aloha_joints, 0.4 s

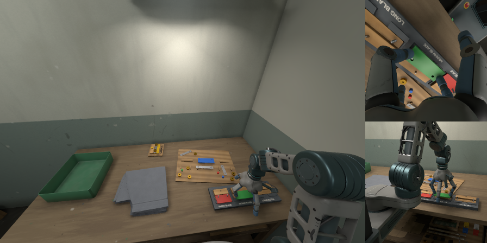R joints 90 -76 15 127 0 38 -104, 359 -241 70, 0 0 -100, 1 100 0, 80, tips 0 -49 157, 97 0 156, 0 50 157, -97 0 155. Torso joints 577. Base. Camera 29 152 772, 85 -10 -52, -12 -99 0
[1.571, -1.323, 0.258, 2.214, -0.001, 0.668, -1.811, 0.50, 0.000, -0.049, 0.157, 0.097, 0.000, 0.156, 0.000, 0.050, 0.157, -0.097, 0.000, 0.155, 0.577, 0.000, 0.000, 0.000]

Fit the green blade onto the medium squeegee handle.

[1.567, -1.319, 0.296, 2.225, -0.001, 0.618, -1.812, 0.41, 0.000, -0.035, 0.154, 0.097, 0.000, 0.155, 0.000, 0.026, 0.151, -0.097, 0.000, 0.155, 0.577, 0.000, 0.000, 0.000]
